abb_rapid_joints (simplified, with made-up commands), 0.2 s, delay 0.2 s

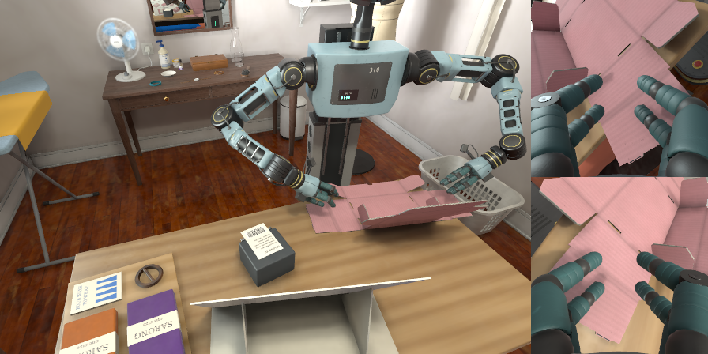R joints 8 60 -27 113 102 -65 -25, 374 -150 848, -4 76 -65, 70 49 53, 34, tips 19 -25 131, 19 25 131, -19 25 131, -19 -25 131. L joints -17 89 -14 108 137 -55 -55, 355 275 849, 3 -76 -65, -73 43 -53, 34, tips 18 25 131, 19 -25 131, -19 -25 131, -19 25 131. Torso joints 677. Base. Camera 1134 -413 1520, -80 6 -60, 9 100 -2
T_ROB_R: MoveAbsJ [8.0,59.7,-27.1,113.4,101.8,-65.3,-25.1], v10, fine, tool0;
T_ROB_R: g_MoveTo 33.6;
T_ROB_R: Set_thumb [19.0,-24.8,130.9];
T_ROB_R: Set_index [18.6,25.0,130.7];
T_ROB_R: Set_middle [-18.6,25.4,131.2];
T_ROB_R: Set_ring [-18.6,-25.0,131.2];
T_ROB_L: MoveAbsJ [-16.8,88.9,-14.3,107.7,137.5,-55.1,-55.0], v10, fine, tool0;
T_ROB_L: g_MoveTo 33.9;
T_ROB_L: Set_thumb [18.4,25.2,130.8];
T_ROB_L: Set_index [18.6,-24.8,131.2];
T_ROB_L: Set_middle [-18.6,-24.7,130.7];
T_ROB_L: Set_ring [-18.6,24.9,131.3];
Set_torso [676.9];
Set_base [0.0,0.0,0.0];

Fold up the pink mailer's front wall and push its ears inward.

T_ROB_R: MoveAbsJ [-9.3,70.1,-21.3,126.8,97.7,-49.2,-42.1], v400, fine, tool0;
T_ROB_R: g_MoveTo 34.2;
T_ROB_R: Set_thumb [18.9,-25.0,130.9];
T_ROB_R: Set_index [18.6,25.3,130.8];
T_ROB_R: Set_middle [-18.6,25.3,130.6];
T_ROB_R: Set_ring [-18.6,-25.1,130.4];
T_ROB_L: MoveAbsJ [-4.0,104.7,-43.2,120.6,158.3,-35.6,-96.1], v600, fine, tool0;
T_ROB_L: g_MoveTo 34.0;
T_ROB_L: Set_thumb [18.4,24.6,130.9];
T_ROB_L: Set_index [18.6,-25.5,130.4];
T_ROB_L: Set_middle [-18.6,-25.0,130.7];
T_ROB_L: Set_ring [-18.6,25.5,130.6];
Set_base [0.0,0.1,0.0];
